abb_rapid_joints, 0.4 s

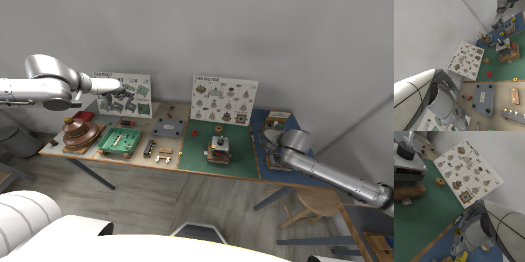R joints 26 63 -52 122 23 -59 48, 580 -294 96, 9 -13 -99, 94 34 4, 6, tips 17 35 122, 18 65 123, 7 48 70, -11 45 62. L joints 120 106 -134 134 69 -23 13, 547 382 329, 27 8 -96, -71 69 -14, 21, tips 16 -25 122, 17 -77 124, 7 -47 80, -11 -44 71. Torso joints 786. Base. Head 7 49. Camera 132 11 682, 65 8 -75, 13 -99 0
T_ROB_R: MoveAbsJ [26.0,63.4,-51.9,122.1,22.6,-59.1,47.8], vmax, fine, tool0;
T_ROB_R: g_MoveTo 5.8;
T_ROB_R: Set_thumb [17.1,34.5,121.9];
T_ROB_R: Set_index [18.4,65.3,123.5];
T_ROB_R: Set_middle [7.3,47.9,69.5];
T_ROB_R: Set_ring [-11.3,45.2,62.3];
T_ROB_L: MoveAbsJ [119.6,105.9,-133.6,133.7,68.8,-23.2,12.7], vmax, fine, tool0;
T_ROB_L: g_MoveTo 20.7;
T_ROB_L: Set_thumb [15.5,-24.8,121.7];
T_ROB_L: Set_index [17.0,-76.6,123.8];
T_ROB_L: Set_middle [6.6,-46.9,80.1];
T_ROB_L: Set_ring [-10.6,-43.6,71.3];
Set_torso [786.2];
Set_base [0.0,0.0,0.0];
Set_head [7.4,48.7];

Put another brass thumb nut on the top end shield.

T_ROB_R: MoveAbsJ [27.3,64.5,-51.9,126.2,22.2,-49.6,39.6], vmax, fine, tool0;
T_ROB_R: g_MoveTo 0.0;
T_ROB_R: Set_thumb [16.9,38.7,120.7];
T_ROB_R: Set_index [19.2,61.2,121.2];
T_ROB_R: Set_middle [7.3,47.9,69.4];
T_ROB_R: Set_ring [-10.8,44.8,62.6];
T_ROB_L: Set_thumb [15.3,-24.8,121.7];
T_ROB_L: Set_index [17.0,-76.5,123.8];
T_ROB_L: Set_middle [6.6,-47.0,79.6];
T_ROB_L: Set_ring [-10.6,-43.6,71.4];
Set_base [0.0,-0.1,0.0];
